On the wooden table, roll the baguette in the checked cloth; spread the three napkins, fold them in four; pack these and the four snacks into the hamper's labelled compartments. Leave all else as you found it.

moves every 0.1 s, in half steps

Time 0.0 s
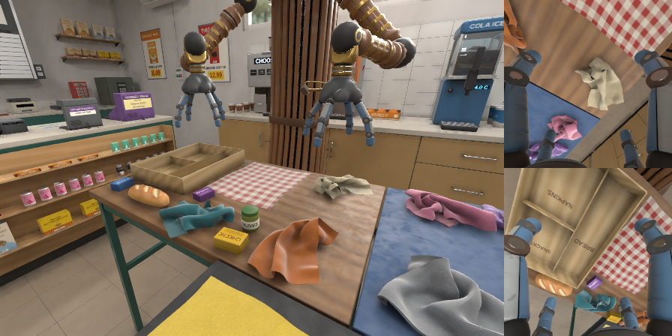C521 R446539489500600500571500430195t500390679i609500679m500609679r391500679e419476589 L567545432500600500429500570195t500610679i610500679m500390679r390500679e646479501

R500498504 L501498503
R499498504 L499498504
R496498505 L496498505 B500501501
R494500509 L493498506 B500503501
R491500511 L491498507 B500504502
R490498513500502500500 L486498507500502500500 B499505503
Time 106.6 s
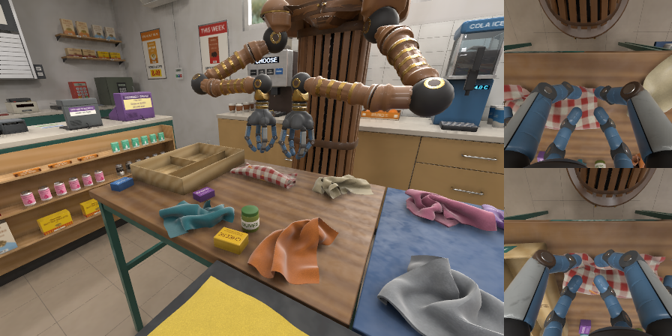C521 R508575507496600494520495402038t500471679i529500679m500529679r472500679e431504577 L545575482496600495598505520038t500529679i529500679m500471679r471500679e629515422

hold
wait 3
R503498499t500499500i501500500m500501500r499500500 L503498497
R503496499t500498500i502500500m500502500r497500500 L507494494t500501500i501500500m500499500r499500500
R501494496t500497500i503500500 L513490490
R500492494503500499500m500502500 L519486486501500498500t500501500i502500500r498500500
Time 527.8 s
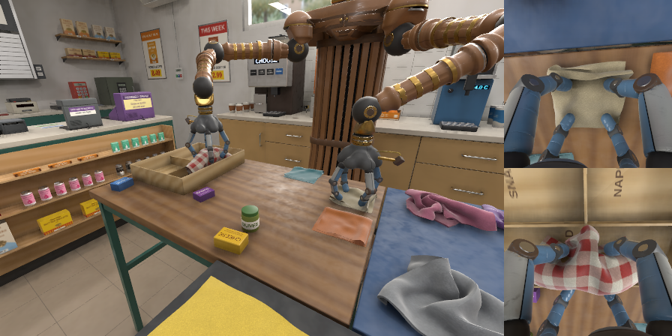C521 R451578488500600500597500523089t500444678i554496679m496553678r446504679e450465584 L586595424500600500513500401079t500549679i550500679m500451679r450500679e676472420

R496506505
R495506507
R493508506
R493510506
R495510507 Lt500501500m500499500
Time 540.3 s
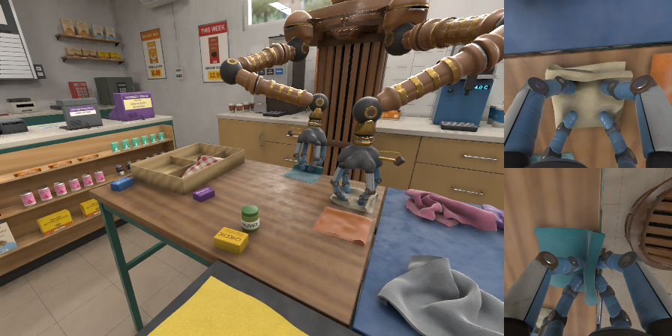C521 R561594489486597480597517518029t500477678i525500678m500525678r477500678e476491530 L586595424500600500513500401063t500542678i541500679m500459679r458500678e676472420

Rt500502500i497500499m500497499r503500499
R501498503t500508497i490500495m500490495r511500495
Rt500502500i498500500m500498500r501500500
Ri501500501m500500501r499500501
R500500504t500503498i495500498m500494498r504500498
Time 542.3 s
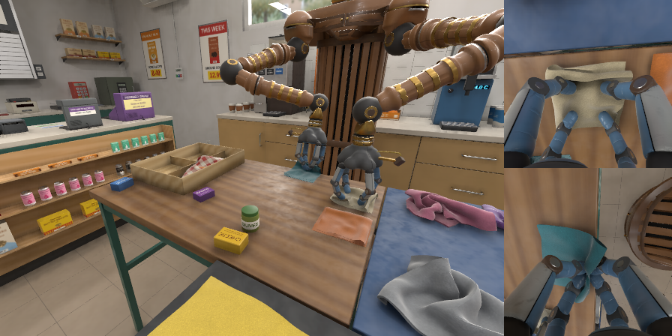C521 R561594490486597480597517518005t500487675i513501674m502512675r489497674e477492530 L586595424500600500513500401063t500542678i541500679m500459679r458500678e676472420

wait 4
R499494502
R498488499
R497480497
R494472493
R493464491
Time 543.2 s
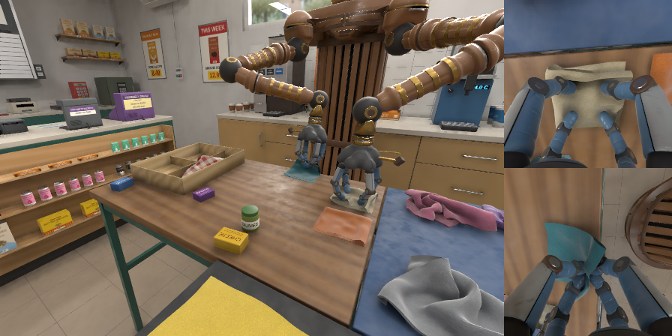C521 R561590489486597480597517518005t500487675i513501674m502511675r489497674e476489530 L586595424500600500513500401063t500542678i541500679m500459679r458500678e676472420

R491460490
R490456487
R486456486
R483454484
R479452483e484456509
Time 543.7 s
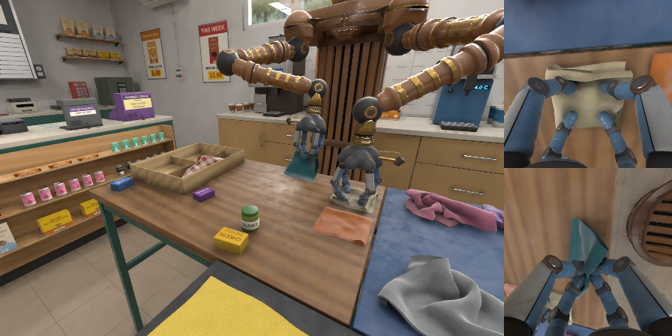C521 R558580485486597480597517518005t500487675i513501674m502511675r489497674e473481531 L586595424500600500513500401063t500542678i541500679m500459679r458500678e676472420

R477452482 L498500506
R473452481 L494500510
R470454484 L488498519
R467458485 L483498526
R462460487501500498500 L478500532
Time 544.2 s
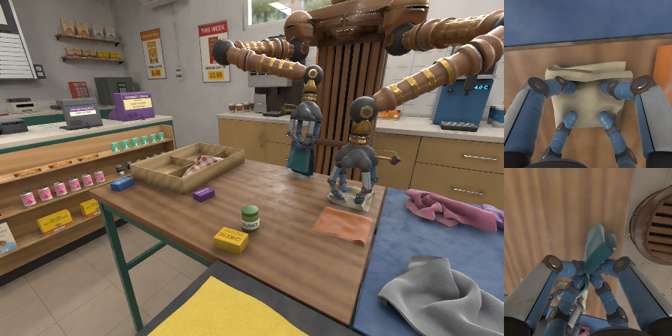C521 R549566479486597480597517518005t500487675i513501674m502511675r489497674e468470536 L584595427500600501513500401063t500542678i541500679m500460679r458500678e674473419

R455462493 L478500534e471502497
R445462497 L477498536
R437464501503500499500 L477500536498498499500
R431466505e467462560 L479500537
R428470508e471464562 L479498537
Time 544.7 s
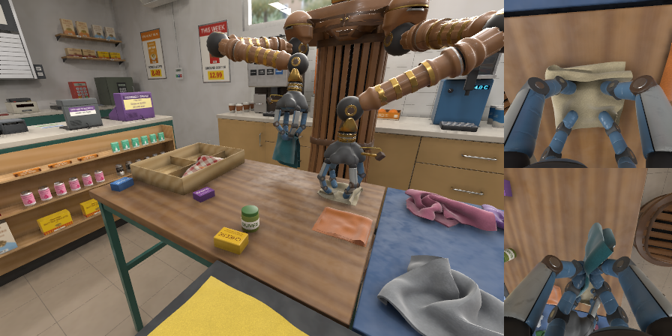C521 R536557478488597481597516518005t500487675i513501674m502511675r489497674e460460549 L578595435500600500514500401063t500542678i541500679m500460678r458500678e667474419

R427472510e471474566 L480500535
R426478511503500499500e473478567 L479500537500498500500
R428484512e477482564 L481498537
R430490513e481486559 L481500537
R430494513e484490556 L481500537499498502500
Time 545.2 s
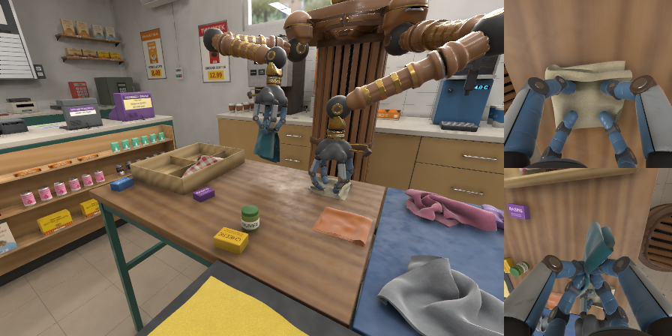C521 R513551481489598483597514519005t500487675i513501674m502511675r489497674e454453568 L572595446501600500515500401063t500542678i541500679m500460679r458500678e659476419

R428494514e486492557 L481500537
R426494518e486492561 L479500537
R426494518500498500500e490492558 L479500537502498501500
R423494519e493492555 L481500537
R423496521e493498555 L482500538500498500500
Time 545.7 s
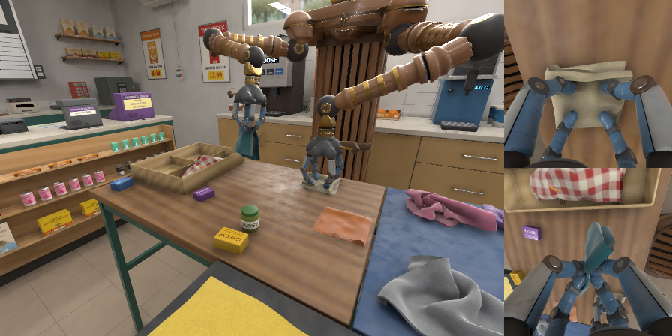C521 R492549485489598483597514520005t500487675i513501674m502511675r489497674e451450585 L566595456500600500517500401063t500542678i541500679m500460678r458500678e652479420

R422496523499500502500e495496556 L482500538
R422496523e497496551 L482500538
R424496523e498500549 L483498536500498500500
R424494523500498500500e499498545 L484500535
R426496524e500502543 L488500536500498500500
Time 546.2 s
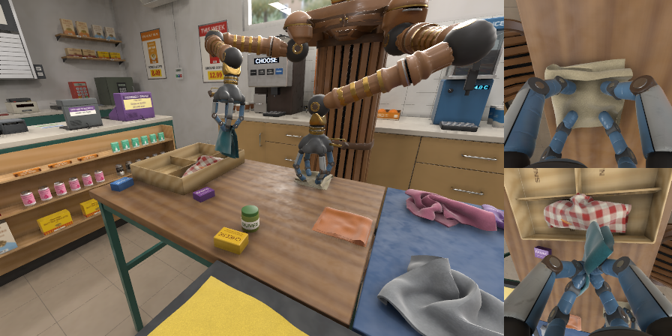C521 R470549492489598482597514521005t500487675i513501674m502511675r489497674e450449601 L561595466500600500518500402063t500542678i541500679m500460679r458500678e644481421

R428496525e501504535 L488500536
R430496524499500502500e502502533 L490500535
R433496523e502502527 L490500535
R436498524e502502527 L491500533
R441498524499498502500 L494500532500498500500
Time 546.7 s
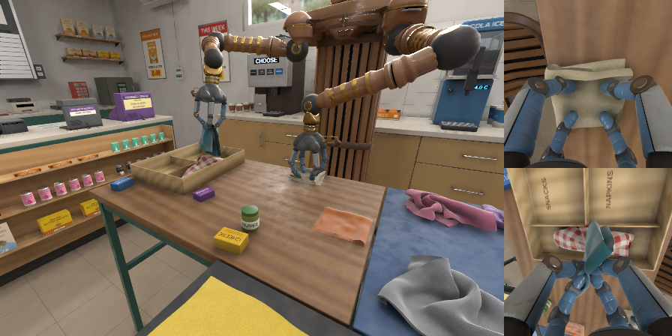C521 R450549499489598482597514521005t500487675i513501674m502511675r489497674e451449611 L557595476500600500519500402063t500542678i541500679m500460678r458500678e637484423

R443498524 L496500531
R445498523 L498500525
R448502522 L500500517
R451504521e501508509 L500500511
R451506521e500506504 L501500507
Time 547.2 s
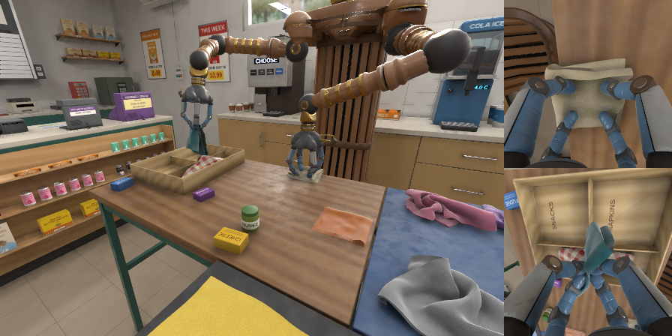C521 R435549504489598482596515522005t500487675i513501674m502511675r489497674e452451618 L556595482501600500520500402063t500542678i541500679m500460678r458500678e633486424

R452506522
R456508523
R457510521
R462510519
R470506516
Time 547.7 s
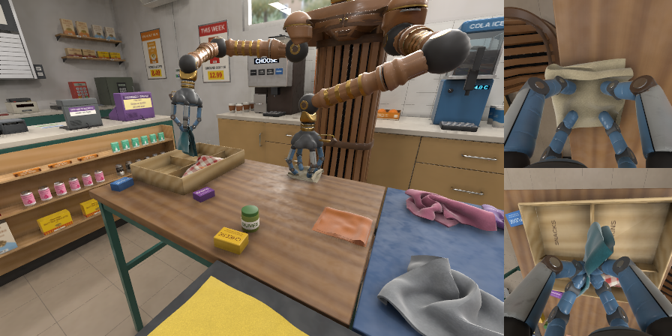C521 R422552510489598482597515522005t500487675i513501674m502511675r489497674e452455622 L556595482500600500520500402063t500542678i541500679m500460678r458500678e633486424

R480504511e499504497
R491502507
hold
hold
hold
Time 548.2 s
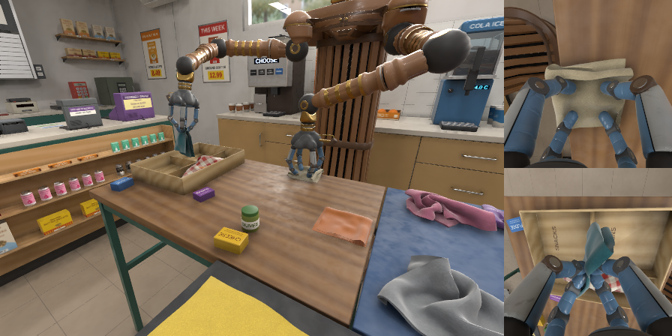C521 R418554513489598482596515522005t500487675i513501674m502512675r489497674e452455622 L556595482500600500520500402063t500542678i541500679m500460678r458500678e633486425

hold
hold
R504496500
hold
R504496500
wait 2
R500496496
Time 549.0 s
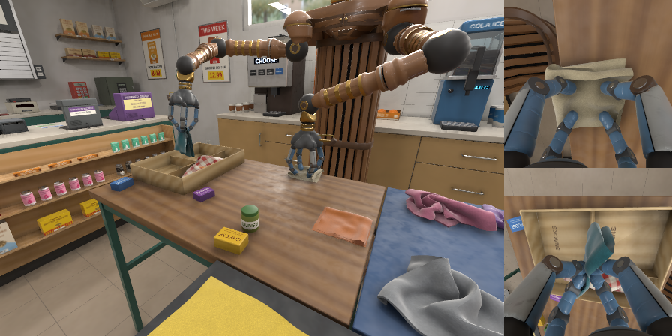C521 R418553512489598482596515522005t500487675i513501674m502512675r489497674e452455622 L556595482500600500520500402063t500542678i541500679m500460678r458500678e633486425

R497498490 Lt500502500i502500500m500497500r498500500
R492502482501500498500 Lt500506501i507500500m500492500r494500501
R486506475 Lt500508500i510500500m500489500r491500500
R481510471 L503498499t500507501i509500501m500490501r491500501
R481514471 L503494499t500506501i507500501m500491501r492499501
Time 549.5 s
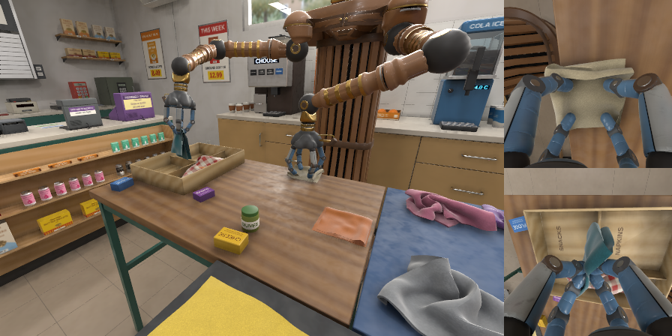C521 R414555507490598482597514522005t500487675i513501674m502512675r489497674e451458616 L556595482500600500520500402078t500550679i549500679m500452678r451500678e633485424

R484518474e495516464 L502490501t500503500i506500500m500493501r494499501
R490522477 L504486501t500501500m500496500r498500500
R492528482 L504480501t500499500i500500499m500501500r501500500
R494534487 L503472497i498500500m500503500
R500532500 L511466478t500496499i493500499m500506499r507500499
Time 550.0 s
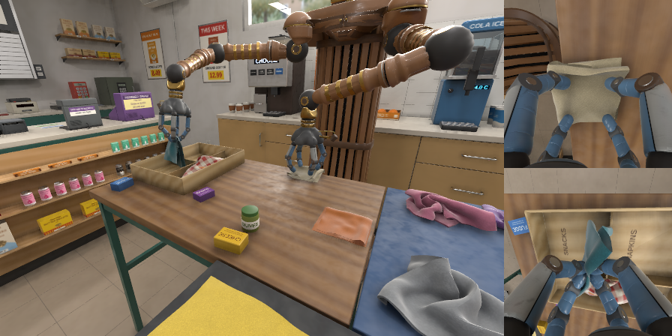C521 R410563501490598482597514522005t500487675i513501674m502512675r489497674e450464609 L556590482500600500520500402085t500552679i553500679m500447679r448500679e634483424

R510526513499500502500 L517460457t500499500i498500500m500502500r501500500e533464487
R518518525 L521466444e542464487
R522516530 L520476435r499500500e544468487
R521518532 L518488429
R520518530 L513494425
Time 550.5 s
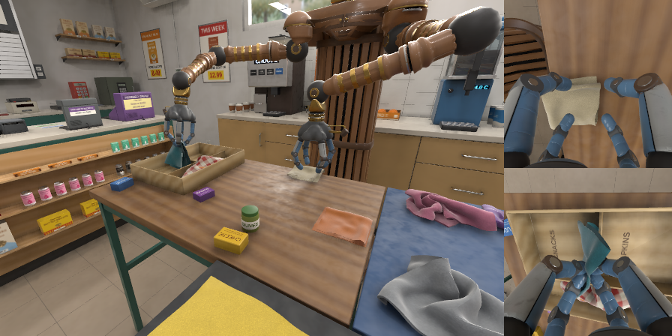C521 R414570507489598482596515522005t500487675i513501674m502512675r489497674e451466614 L560583466500600500520500402081t500551679i551500678m500449679r450500679e646474420

R519518529e503504519 L509498419
R519520527 L507500412
R520520530 L508500404
R520520530 L505498401499500502500
R519516527 L504498398e518496499
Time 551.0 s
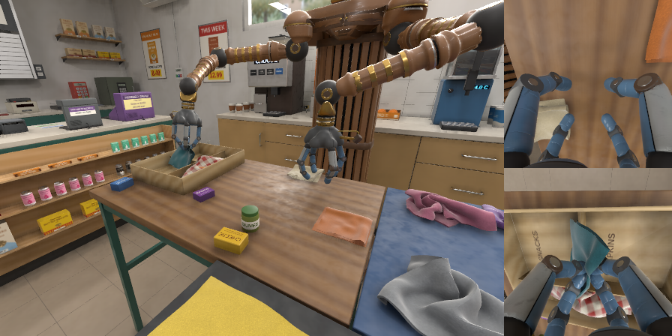C521 R419576515489598482597515522005t500487675i513501674m502512675r489497674e452468622 L561583440500600500520500402082t500551679i551500679m500449679r450500679e656472419

R519516527 L504500398t500499500i499500500e507492499
R517518526503500499500 L503498400
R517518526e503504510 L503496402
R517516526503500499500e503502510 L503498406
R517516526503500499500e502508505 L503500411
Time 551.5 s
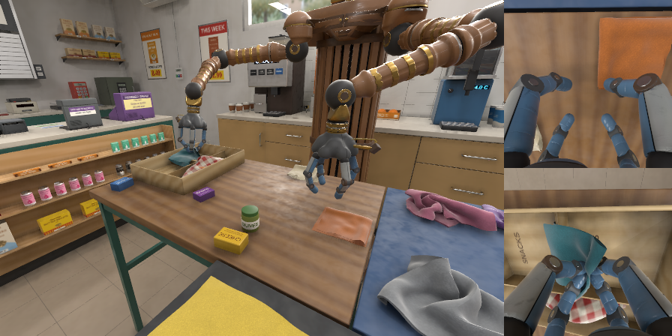C521 R423581521490598483597514522005t500487675i513501674m502512675r489497674e453469627 L561583415500600501520501402081t500550679i550500678m500449679r450500679e658472419

R518516525503500499500e502510505 L504498420
R516514524503500499500e501508503 L505498429
R516514524e501508503 L509500441
R517512522503500499500 L509502450
R517512522 L511514457
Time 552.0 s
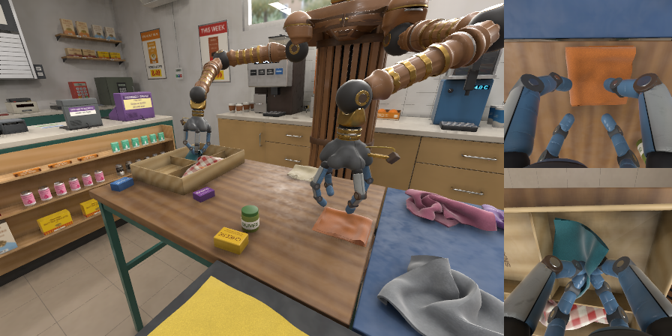C521 R427586528491599486597512522005t500487675i513501674m502512675r489497674e455470631 L562583393500600501520501402081t500550679i550500678m500449679r450500679e656474419

R514512523503500499500 L510526463
R514510523503500497500 L507530473
R515508521 L504530484
R514508519 L504528495
R511506515501500498500 L504522500
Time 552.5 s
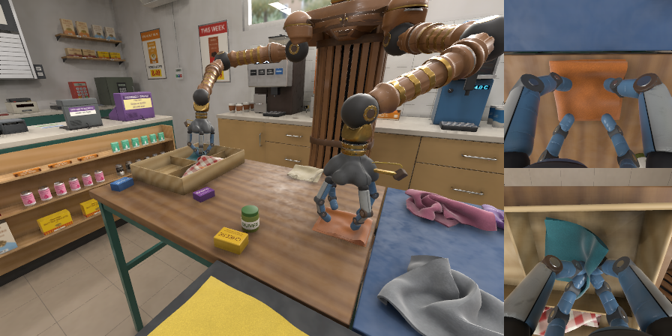C521 R430589534492599487597510522005t500487675i513501674m502512675r489497674e456472635 L563591387500600501520500402081t500550679i550500678m500449679r450500679e654480420

R509504510503500499500 L504518501e484508502
R506500507 L502514501e484506502
L502508501
L504504501
hold
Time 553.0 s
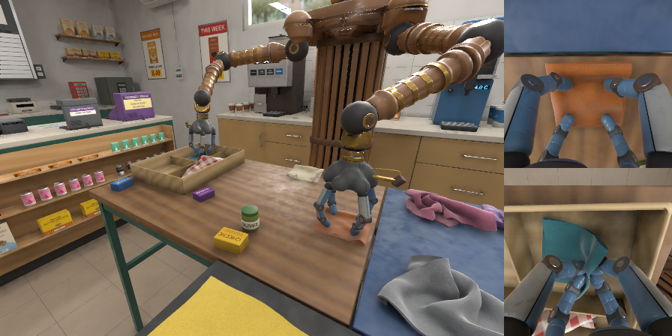C521 R432590536493599488597510523005t500487675i513501674m502512675r489497674e456472635 L564595387500600500520500402081t500550679i550500678m500449679r450500679e653481420

L502498501
R502498501
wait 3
L504500500
hold
hold
Lm500501500
hold
hold
Rt500507496i489499494m498488493r510503494
Rt500502499i496499498m498496498r503503498
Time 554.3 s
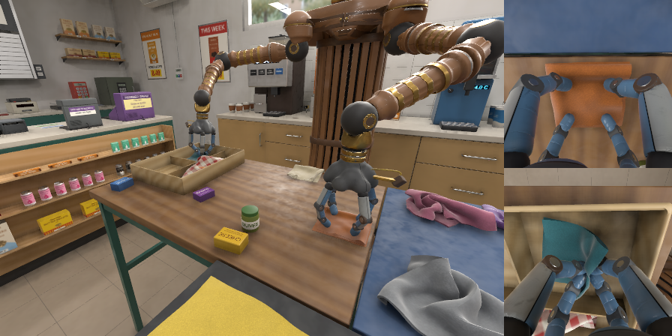C521 R432590536493599488597510523005t500487675i513502674m502512675r489497674e456472635 L564595387500600500520500402080t500550679i550500678m500450679r450500679e654482420

R501498498t500494503i505498503m498506503r493503503
R500496496t500492503i509498504m498510504r490503504
R501496496t500489503i512499504m498513504r486503504
R501496496t500493502r491501503
Rt500495501i506500501m500506501r494500501
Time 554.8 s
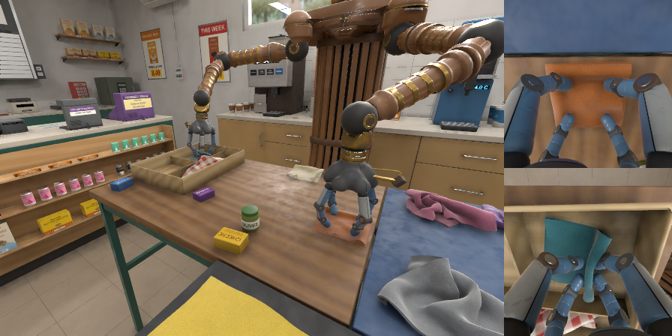C521 R431590535493599488597509523026t500477679i522500678m500522679r478500678e456472634 L564595387500600500520500402080t500550679i550500678m500450679r450500679e654482420

R503496499m500503500r497500500
R504494501t500496500i504500500m500504500r496500500 Lr500501501
R505494504i504500500m500504500r496500500
R505494504t500496500i504500500m500504500r496500500
R505494504t500496500i504500500m500504500r496500500
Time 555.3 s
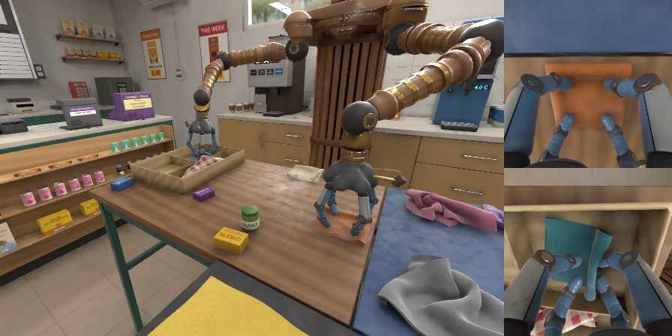C521 R431589535493599488597510523039t500471679i529500679m500529679r471500679e456471635 L564595387500600500520500402080t500550679i550500678m500450679r450500679e654482420

R505492504t500496500i504500500m500504500r496500500
R506490507t500496500i505500500m500505500r495500500 Lr501501500
R508486507t500497500i504500500m500504500r496500500
R508482507t500496500i505500500m500505500r495500500 Lr500501499
R507478505t500496500i504500500m500504500r496500500 Lr500500499
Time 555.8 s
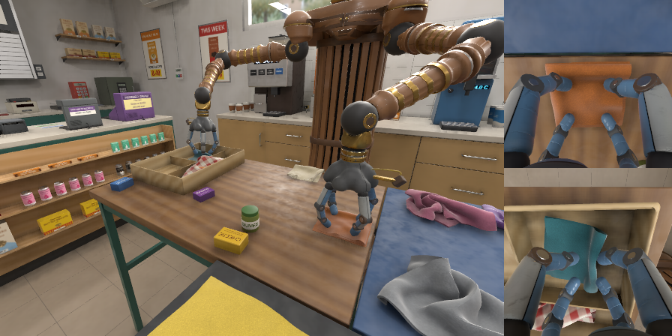C521 R433587537493599488597510522051t500465679i535500679m500535679r465500679e457469637 L564595387500600500520500402080t500550679i550500678m500450679r450501679e654482420

R507474505t500496500i504500500m500504500r496500500
R507468505t500496500i504500500m500504500r496500500
R507466505t500496500i504500500m500504500r496500500e499476502
R507462505t500496500i504500500m500504500r496500500e498472499
R510458502t500496500i505500500m500505500r495500500
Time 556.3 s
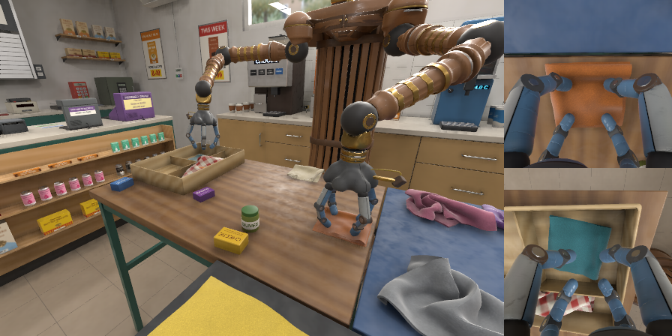C521 R434578538493599488597510522063t500458679i541500679m500541679r459500679e457463639 L564595387500600500520500402080t500550679i550500678m500450679r450500678e654482420

R511458500t500496500i504500500
R512462498t500496500i504500500m500504500r496500500
R510468497i503500500m500503500r497500500
R509478499 Lm500499500
R506488500
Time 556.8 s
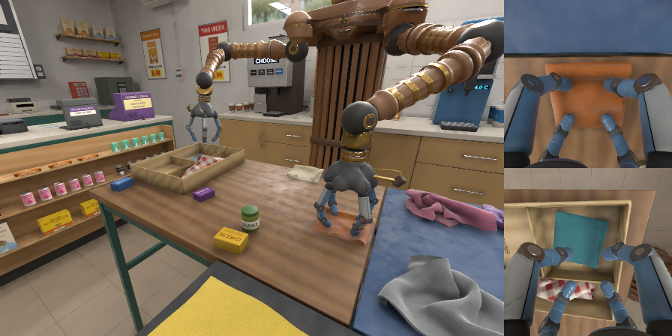C521 R436569537493599488597510523074t500453679i547500679m500547679r454500679e458458640 L564595387500600500520500402080t500550679i550500678m500450679r450500678e654482420

R504494500
hold
hold
hold
R512496498t500499500i501500500m500501500r499500500
R523496496497500501500t500498500i502500500m500502500r498500500
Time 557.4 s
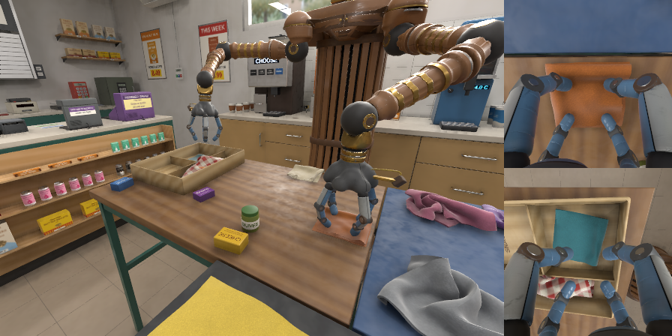C521 R438569537493599488597510522075t500453679i547500679m500547679r453500679e458457640 L564595387500600500520500402080t500550679i550500678m500450679r450500678e654482420

R542494493
R559494487497500501500i502500500m500502500r498500500e496498490
R572492482497502503500t500498500i503500500m500503500r497500500e494498487
R582492479497502503500i502500500m500502500r498500500e493506480
R586494479497500503500t500497500i503500500m500503500r497500500e492514477
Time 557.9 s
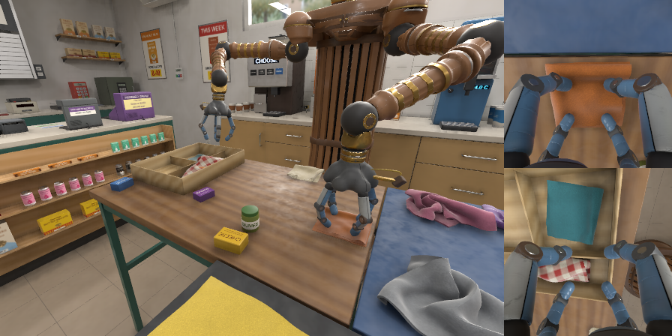C521 R455567532490598485597513521081t500450679i551500679m500551679r449500679e458457639 L564595387500600500520500402080t500550679i550500678m500450679r450500678e654482420

R586496479497500501500i501500500e489512474
R587496477497502501500t500496500i504500500m500504500r496500500
R586496474497502503500t500498500i502500500m500502500r498500500
R587500472495500502500t500497500i503500500m500503500r497500500
R585500470
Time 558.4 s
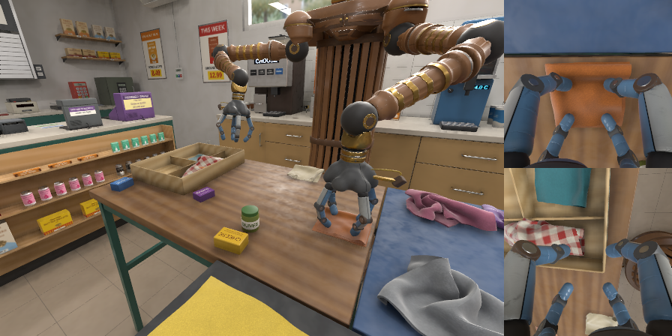C521 R478567524488598482597516520090t500445679i554500679m500555679r445500679e455463632 L564595387500600500520500402080t500550679i550500678m500450679r450500678e653482420

R586500468497500501500i502500500r498500500
R587500466495500502500t500499500i502500500m500501500
R588502464495500502500t500499500m500502500r499500500
R588502462495500502500t500498500i502500500r498500500
R588502462495500502500
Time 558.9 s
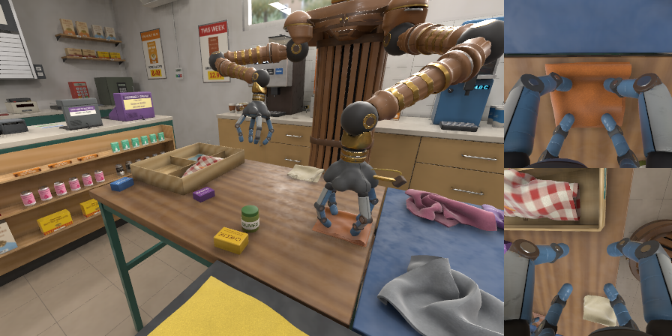C521 R502568514486596477596519518094t500443679i557500679m500557679r443500679e451474613 L564595387500600500520500402080t500550679i550500678m500450679r450500678e654482420

R588504462497500503500m500501500
R588504464497500503500t500499500i501500500m500501500r499500500
R587504466495500502500t500498500i502500500m500502500r498500500
R586506468495500502500
R584508469494500504500
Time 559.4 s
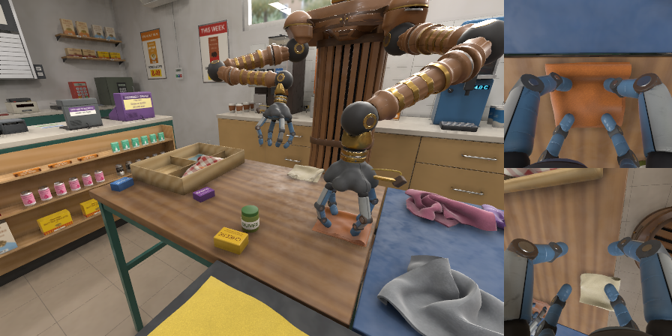C521 R525569503483595474596522517098t500441679i559500679m500559679r441500679e453488585 L564595387500600500520500402080t500550679i550500678m500450679r450500678e654482420

R583508471i501500500m500501500r499500500
R583508475495500502500
R587514481491500505500
R596520487491500507500
R601526491489500506500 Lm500501501
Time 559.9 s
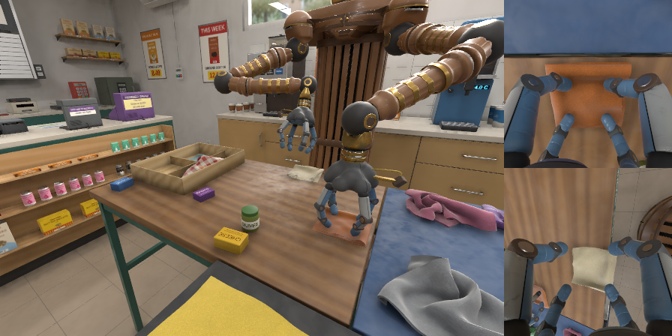C521 R547573497479593468595527515099t500441679i559500679m500559679r441500679e465502556 L564595387500600500520500402080t500550679i550500678m500450679r450500678e654482420

R597534496488500508500
R578540499488500508500 Lm500501500
R555542503489500506500
R528546505490500504500
R509552504491500505500
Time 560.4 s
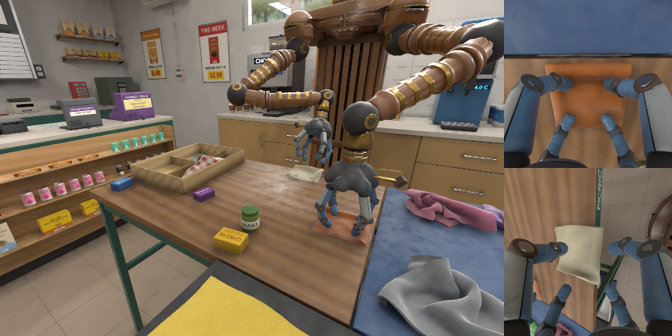C521 R565586496472587459593535511099t500441679i559500679m500559679r441500679e482517539 L564595386500600500520500402080t500550679i550500678m500450679r450500678e654482420

R501552503491498505500
R499548502492498503500
R497544501492500503500 Lm501499500
R496540499494500504500 Lt500501500
R496526494495500502500
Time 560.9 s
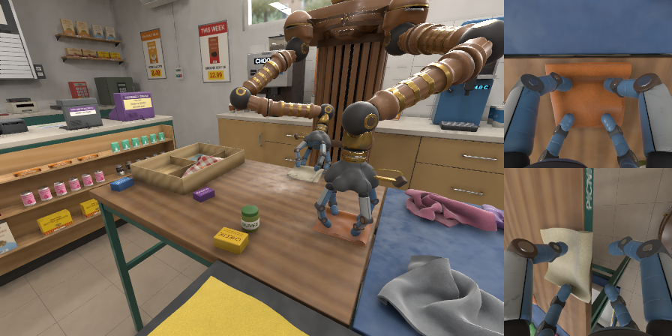C521 R565598495468582453591540509099t500441679i559500679m500559679r441500679e486521539 L564595387500600500520500402080t500550679i550500678m500450679r450500678e654482420

R493508491
R488502487497500501500
R486500481
R485500479
R486498481
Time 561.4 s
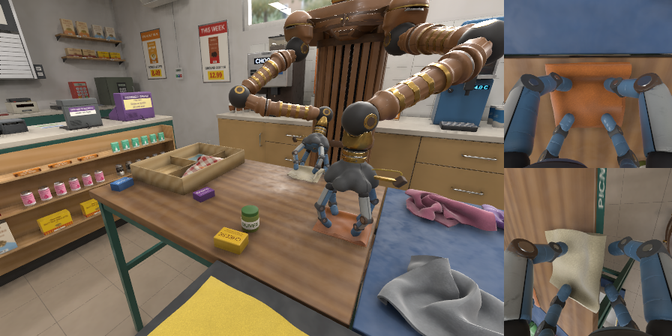C521 R561599490468581452591541509099t500441679i559500679m500559679r441500679e484519539 L564595387500600500520500402081t500550679i550500678m500450679r450500678e654482420

R490498487
R493498491
Lm500499500
hold
hold
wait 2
